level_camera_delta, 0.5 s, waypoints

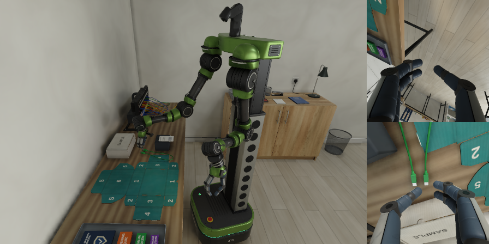R -313 847 1249, -14 99 -1, -28 -5 -96, 23, tips 0 -21 146, 12 19 147, -12 19 146. L 147 807 751, -24 88 -41, 93 33 16, 22, tips 0 20 146, 12 -19 147, -12 -19 147. Base. Camera 1706, 0 46 89, 100 1 0

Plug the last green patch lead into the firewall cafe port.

R504561499500507493501t500499500i500500500m500500500 L500500500500500500499t500500500i500500500m500500500 B500500500
